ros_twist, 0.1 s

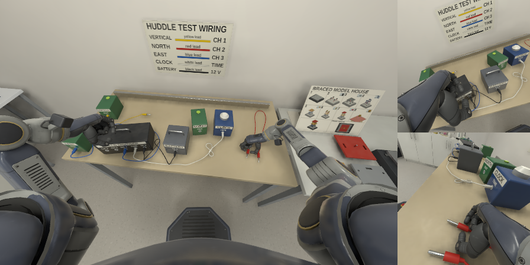R 462 -295 -4, -35 14 -93, 38 93 0, 12, tips 18 28 106, 17 66 107, 6 44 74, -10 40 66, -21 39 60. L 373 298 308, 0 -34 -94, -100 0 0, 9, tips 18 -30 106, 18 -64 108, 6 -43 74, -10 -40 66, -22 -39 60. Base. Camera 105 -1 701, 58 -1 -81, -2 -100 0

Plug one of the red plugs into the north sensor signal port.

right_twist: {linear: {x: 0.000, y: 0.000, z: 0.000}, angular: {x: 0.00, y: 0.00, z: 0.00}}
right_gripper: {position: 0.013}
right_thumb: {thumb_x: 0.000, thumb_y: 0.000, thumb_z: 0.000}
right_index: {index_x: 0.000, index_y: 0.000, index_z: 0.000}
right_middle: {middle_x: 0.000, middle_y: 0.000, middle_z: 0.000}
right_ring: {ring_x: 0.000, ring_y: 0.000, ring_z: 0.000}
right_little: {little_x: 0.000, little_y: 0.000, little_z: 0.000}
left_twist: {linear: {x: 0.000, y: 0.000, z: 0.000}, angular: {x: 0.00, y: 0.00, z: 0.00}}
left_gripper: {position: 0.009}
left_thumb: {thumb_x: 0.000, thumb_y: 0.000, thumb_z: 0.000}
left_index: {index_x: 0.000, index_y: 0.000, index_z: 0.000}
left_middle: {middle_x: 0.000, middle_y: 0.000, middle_z: 0.000}
left_ring: {ring_x: 0.000, ring_y: 0.000, ring_z: 0.000}
left_little: {little_x: 0.000, little_y: 0.000, little_z: 0.000}
cmd_vel: {linear: {x: 0.000, y: 0.000}, angular: {z: 0.00}}
